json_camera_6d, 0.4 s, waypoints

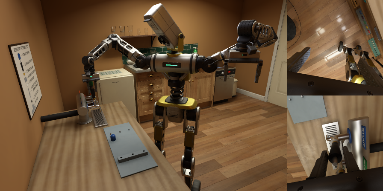R -354 -33 1245, 5 94 34, -92 18 -36, 34. L 426 -74 786, 5 94 34, -91 -10 40, 110. Base. Camera 641, -5 -94 -34
{"right": {"position": [-0.354, -0.033, 1.245], "rotation": [0.395, 0.291, -0.872, -0.917, 0.179, -0.355], "gripper": 0.034}, "left": {"position": [0.426, -0.074, 0.786], "rotation": [-0.408, 0.328, -0.852, -0.912, -0.098, 0.400], "gripper": 0.110}, "base": [0.000, 0.000, 0.000]}

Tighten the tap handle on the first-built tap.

{"right": {"position": [-0.354, -0.033, 1.245], "rotation": [0.977, 0.022, -0.210, -0.205, 0.338, -0.918], "gripper": 0.034}, "left": {"position": [0.426, -0.074, 0.786], "rotation": [-0.408, 0.328, -0.852, -0.912, -0.097, 0.400], "gripper": 0.110}, "base": [0.000, 0.000, 0.000]}
